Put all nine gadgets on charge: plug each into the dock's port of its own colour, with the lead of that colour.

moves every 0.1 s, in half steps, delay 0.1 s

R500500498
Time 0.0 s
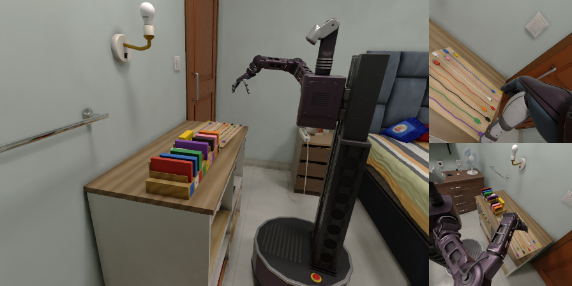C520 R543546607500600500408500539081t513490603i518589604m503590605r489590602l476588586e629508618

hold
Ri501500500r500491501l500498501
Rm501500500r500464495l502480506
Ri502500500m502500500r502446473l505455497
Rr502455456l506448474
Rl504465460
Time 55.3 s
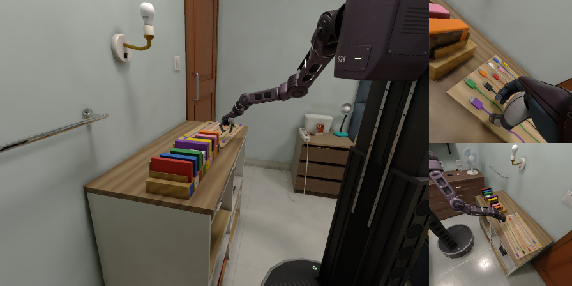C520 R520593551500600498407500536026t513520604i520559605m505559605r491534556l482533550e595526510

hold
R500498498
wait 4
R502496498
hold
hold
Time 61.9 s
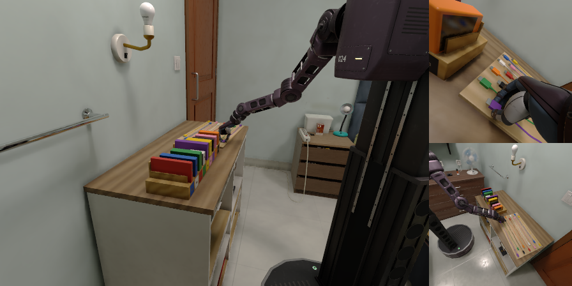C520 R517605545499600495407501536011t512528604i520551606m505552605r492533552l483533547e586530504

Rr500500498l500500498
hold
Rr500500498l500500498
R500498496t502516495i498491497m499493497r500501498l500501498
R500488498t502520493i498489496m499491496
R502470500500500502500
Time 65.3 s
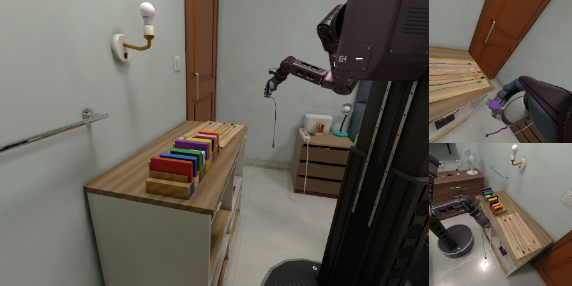C520 R576548563483598505485492598011t512529604i520551606m505552605r492536547l482535543e639520498

R488612453495516509500
R490610455493516511500
R491606457493516511500
R491598463495518511500
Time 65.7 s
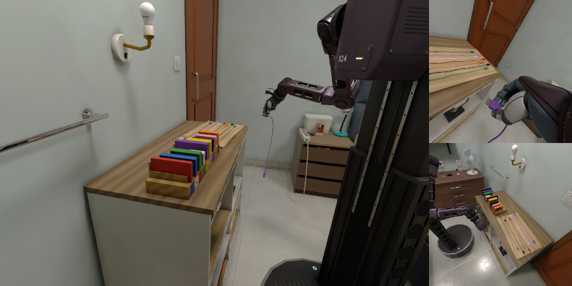C520 R573572553477597503497496600011t512529604i520551606m505552605r492536547l482535543e636533485

R493572473495518513500
R496544482495516513500
R499518490
R500504496
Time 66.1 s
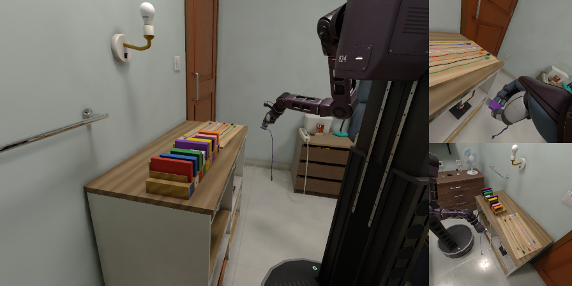C520 R572586548469595503509500600011t512529604i520551606m505552605r492536547l482535543e630541474

hold
hold
hold
hold
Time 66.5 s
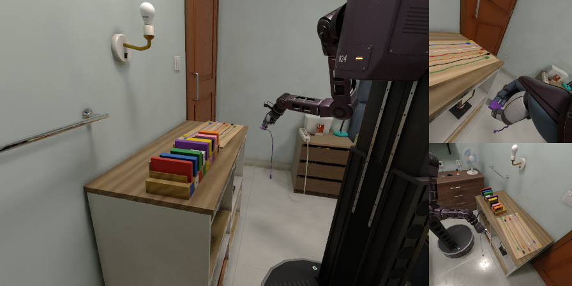C520 R572586548469595503509500600011t512529604i520551606m505552605r492536547l482535543e630541473

R498500498500502500500
Rt503519493i498488495r499501500 B501503502
B505513508
B510527515
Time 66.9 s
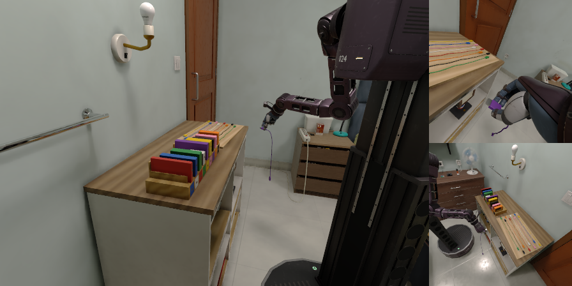C520 R570587546469595502509501600011t512528604i520551605m505552605r491536547l482535543e628541471

B515540522
B518549528
B519555532
B519555532
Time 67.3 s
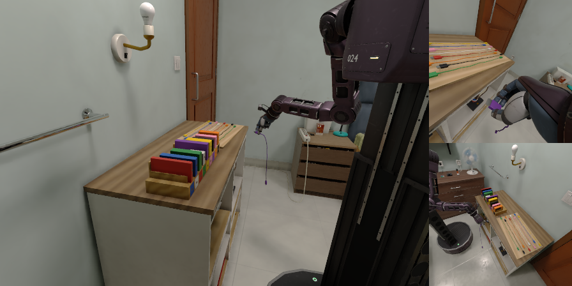C520 R558586524469595501502500600011t512528604i520551605m505552605r491536547l482535543e622541456

B518552530
B516544525
R500500502 B513534520
B508521513
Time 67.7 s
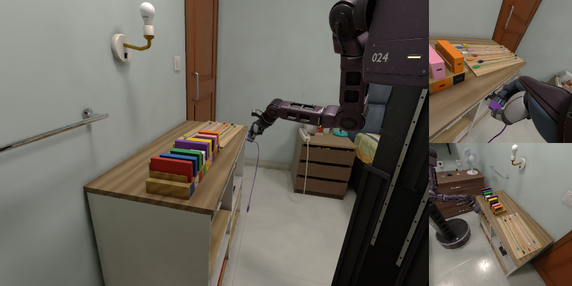C520 R543586493469595498493500600011t512528604i520551605m505552605r491536547l482535543e613541430

B503508505
hold
hold
hold
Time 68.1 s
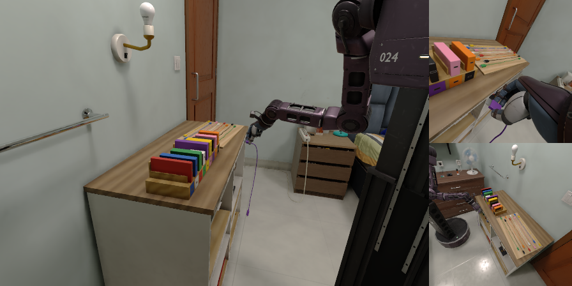C520 R542586491469595497492500600011t512528604i520551605m505552605r491536547l482535543e612541427

hold
hold
hold
hold
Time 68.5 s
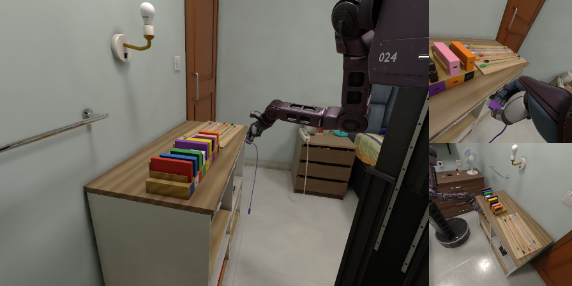C520 R542586491469595497492500600011t512528604i520551605m505552605r491536547l482535543e612541427

hold
hold
hold
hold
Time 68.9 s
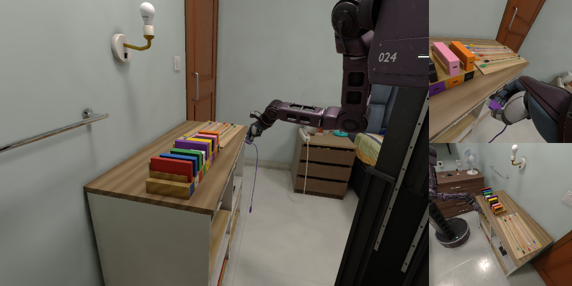C520 R542586491469595497492500600011t512528604i520551605m505552605r491536547l482535543e612541427

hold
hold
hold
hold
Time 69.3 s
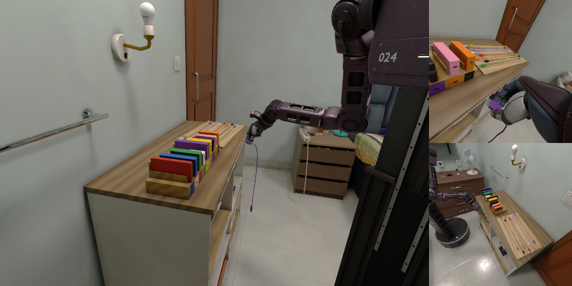C520 R542586491469595497492500600011t512528604i520551605m505552605r491536547l482535543e612541427

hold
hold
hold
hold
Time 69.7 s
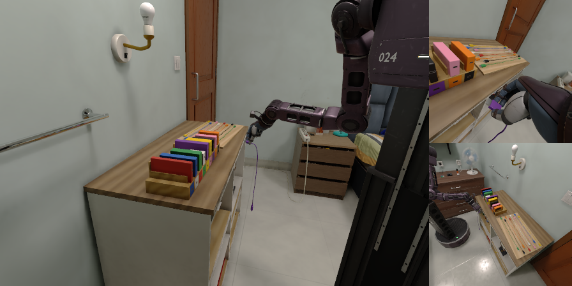C520 R542586491469595497492500600011t512528604i520551605m505552605r491536547l482535543e612541427

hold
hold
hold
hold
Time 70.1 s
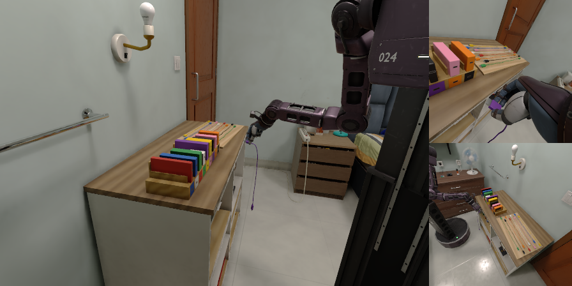C520 R542586491469595497492500600011t512528604i520551605m505552605r491536547l482535543e612541427

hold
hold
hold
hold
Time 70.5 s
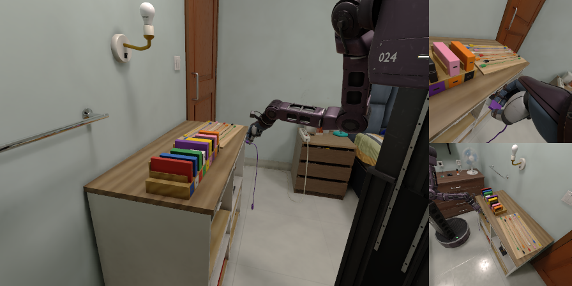C520 R542586491469595497492500600011t512528604i520551605m505552605r491536547l482535543e612541427

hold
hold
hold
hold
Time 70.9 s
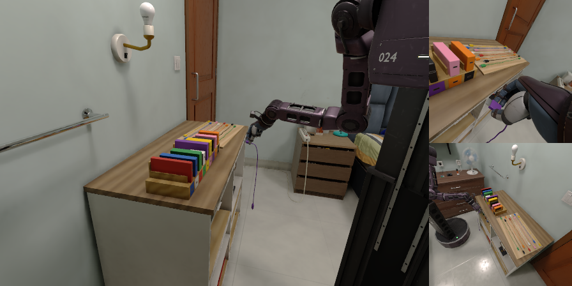C520 R542586491469595497492500600011t512528604i520551605m505552605r491536547l482535543e612541427

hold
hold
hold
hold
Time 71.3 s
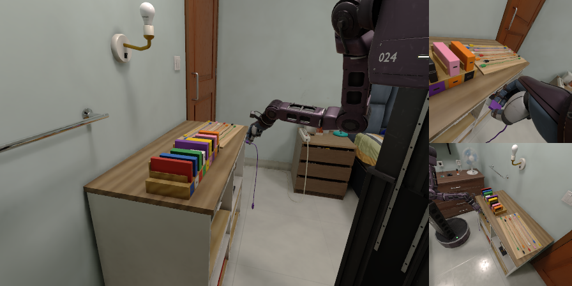C520 R542586491469595497492500600011t512528604i520551605m505552605r491536547l482535543e612541427

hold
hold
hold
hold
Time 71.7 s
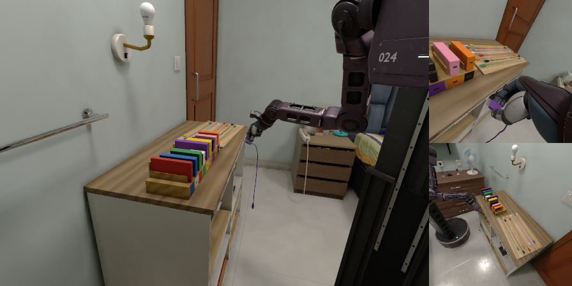C520 R542586491469595497492500600011t512528604i520551605m505552605r491536547l482535543e612541427

R471516491499510492500
R444530485500520484500
R429536482500526482500
R429536480500526482500
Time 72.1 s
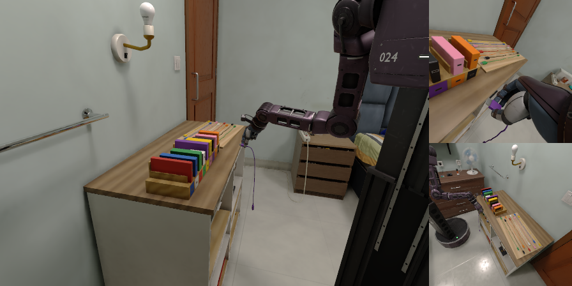C520 R535591489476597500502501600011t512528604i520551605m505552605r491536547l482535543e603545426

R433536482500524480500
R434534484500524482500
R436532484500524482500
R438530485500522484500
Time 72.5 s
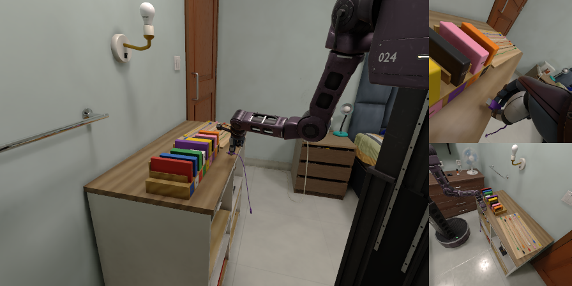C520 R521599486489599502521500598011t512528604i520551605m505552605r491536547l482535543e580548423

R445520495499514490500
R458508501500506496500
R474502503
R488500501
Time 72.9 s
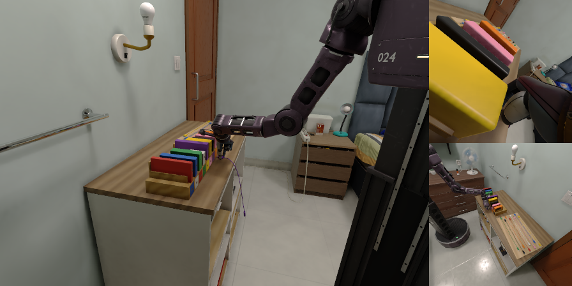C520 R510603485496600503529499596011t512528604i520551605m505552605r491536547l482535543e562544425

R494498501
hold
hold
hold
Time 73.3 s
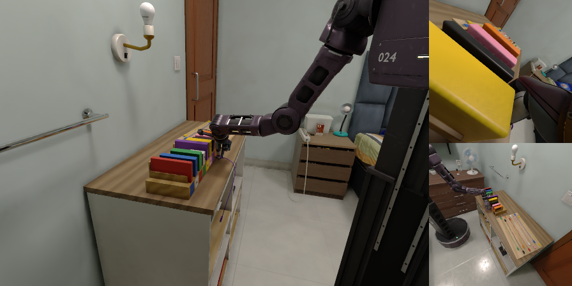C520 R509603486496600503529499596011t512528604i520551605m505552605r491536547l482535543e560543425

hold
hold
R498498500
R496498500
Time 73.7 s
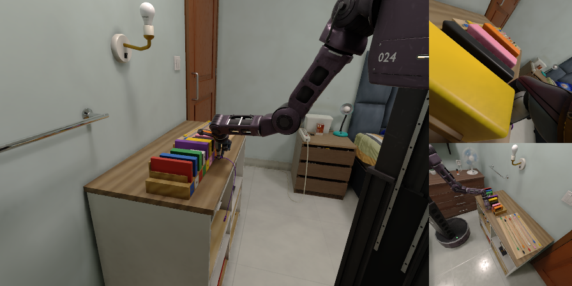C520 R509603486496600502529499596011t512528604i520551605m505552605r491536547l482535543e560543425

R494498501t502520493i499489497m500491496
R496500500
hold
R498498498
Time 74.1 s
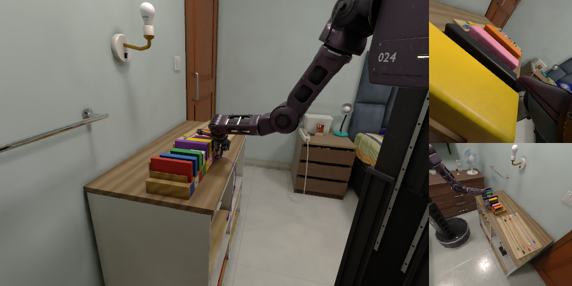C520 R508603486496600503529499596011t512528605i521551606m505552605r491536547l482535543e559542426

R498496498
R500496500
R500496498
R497498494
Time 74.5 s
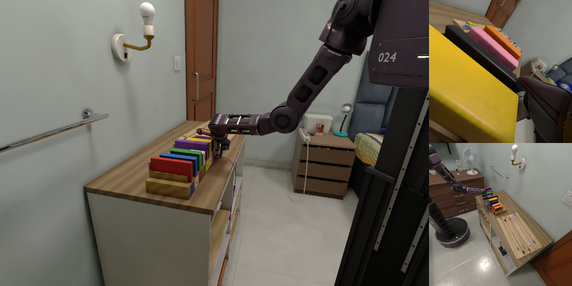C520 R508603487496600502529499596011t511528605i521550606m505552605r491536547l482535543e559542426

R497500492t504520492i497490496
R499502492
R500504496
R500504500
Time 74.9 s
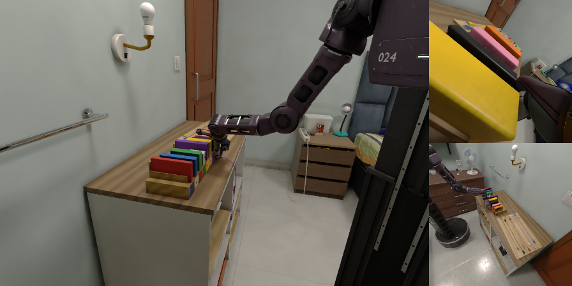C520 R508603486496600503529499596011t513528604i520551606m505552605r491536547l482535543e558542426

R500502502
R500500504
R500498504
R500496504
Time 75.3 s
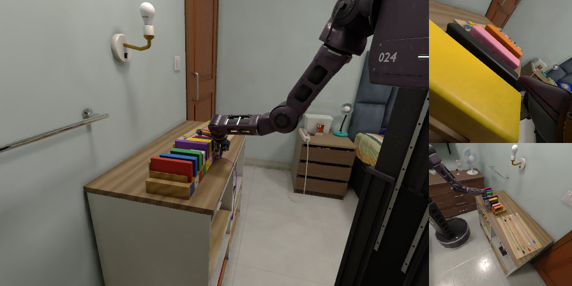C520 R508603486496600502529499596011t512528604i520550605m505552605r491536547l482535543e558542426

R502496504
hold
hold
hold
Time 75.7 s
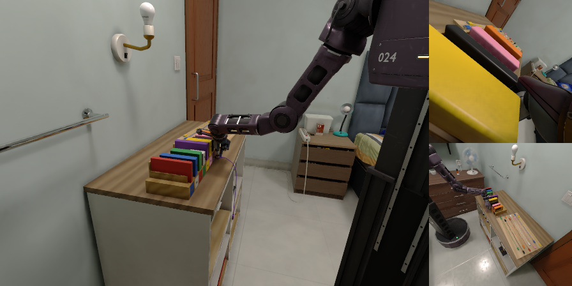C520 R508603487496600502529499596011t511528604i520550605m505552605r491536547l482535543e558542426

hold
hold
Rt506521492
R502498496t507527488i498487495m499488494
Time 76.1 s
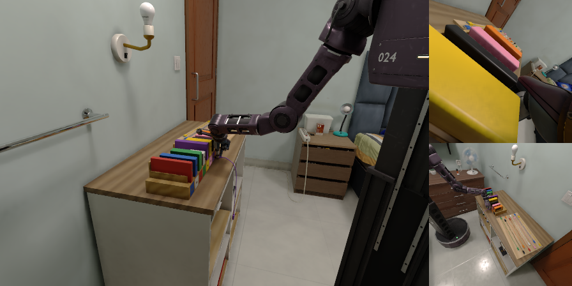C520 R508603487496600502529499596011t511528604i520550605m505552605r491536547l482535543e558542426

R499498494t507529487i498487494m499487494
R495500493
R491500493i497486494
R485498496
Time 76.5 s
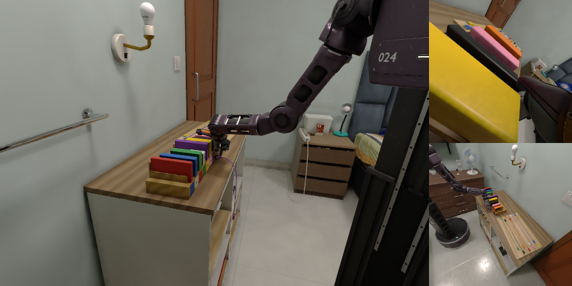C520 R507603486496600503529499596010t513528605i521550605m505551604r491536547l482535543e558542426

R482498498
R482500500
R482500500
hold
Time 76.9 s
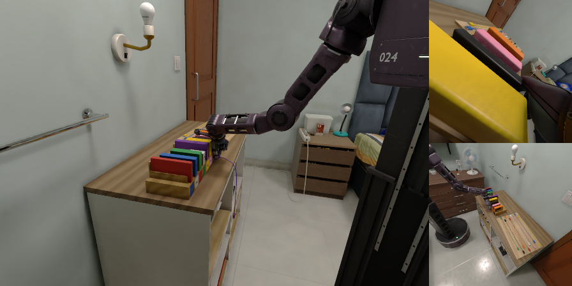C520 R505603487497600503530499595010t512528604i520551605m505552604r491536547l482535543e556541427

hold
hold
R495498495t503515495i499492497m500494497
R499498494t500499500i500499500m500499500
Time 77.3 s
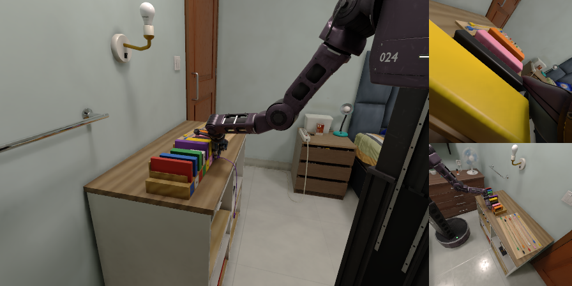C520 R505603487497600502530499595010t511528604i520551605m505552604r491536547l482535543e555540427

R499500494t500498500i500502500m500502500
R499496494t500496500i500504500m500504500
R503486494500498500500t500492500i500507500m500507500r500500501l500500501
R507472493500494500500t501492500i500507500m500507500r500498505l500499504
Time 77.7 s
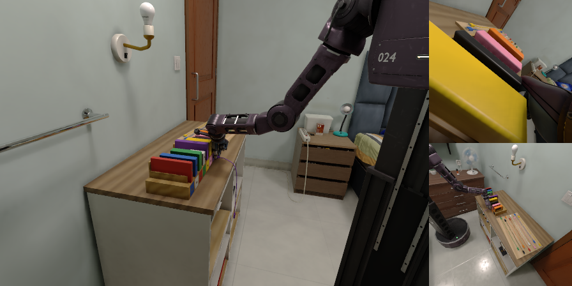C520 R505602486496600503529499596017t511526605i520554605m505555605r491536547l482535543e556541426

R520468496500484502500t501493500i500503500m500503501r500499503l500499503e547516502
R530470498499476506500t501498500m500499500r500498505l501499505
R538470501499468508500t501501500r500499504l501499503
R540468501499466506500l501499503
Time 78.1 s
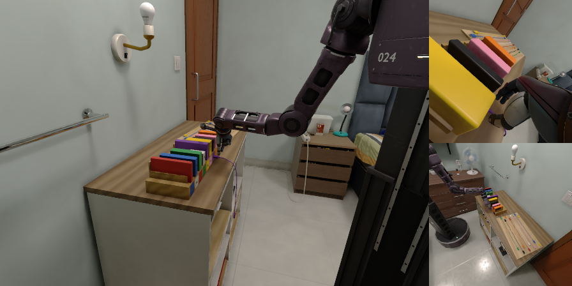C520 R511595486492600501513500599027t512519605i520559605m505559605r491534553l482533548e570546426

R540470499499464506500m501500500
R540470499499464508500r500500501l500500501
R540470501499464508500r500500501l500500501
R538470501499464508500
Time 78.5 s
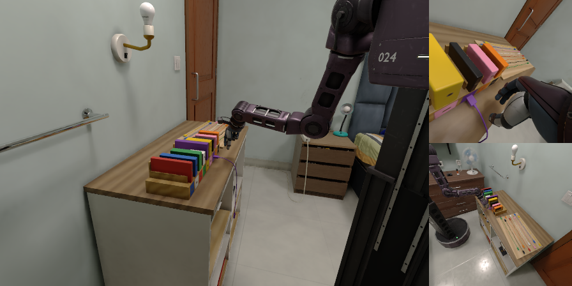C520 R519589486488599498489501599026t513520605i520559605m506558605r491534555l482533549e584546428

R540472499499464508500
R536474500499466506500
R522482499500480504500
R506492497500494502500
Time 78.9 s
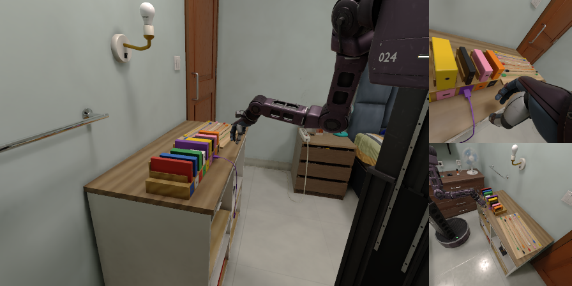C520 R527583487484598494464500593026t513520605i520559605m506559605r491534555l482533550e600543433

hold
hold
hold
hold
B499497498
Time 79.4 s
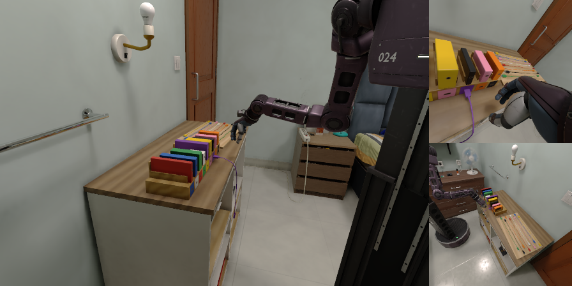C520 R527583486483598494464500593026t513520605i520559605m506559605r491534555l482533550e602542433

R500500498 B498489493
B496478485
B494468477
B492459470
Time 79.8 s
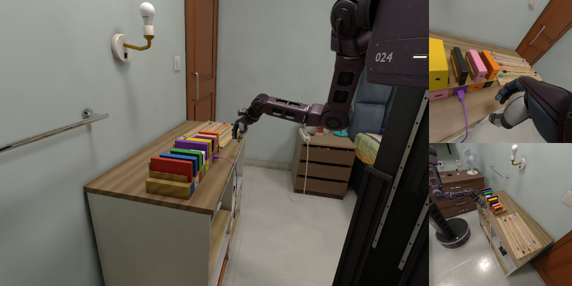C520 R529583492483598495466499594026t513520605i520559605m506559605r491534555l482533550e603542438

B490452465
B489448463
B489447463
B489449464
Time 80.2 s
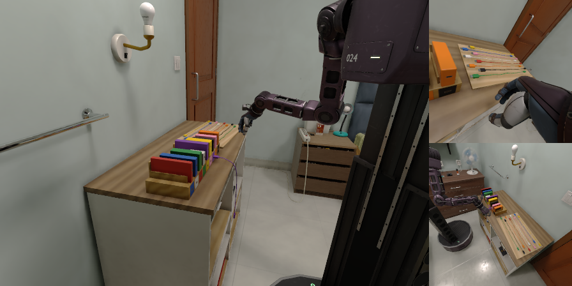C520 R540583521482598496476500597026t513520605i520559605m506559605r491534555l482533550e608542459

B490454467
B492461472
B494469477
B496479485
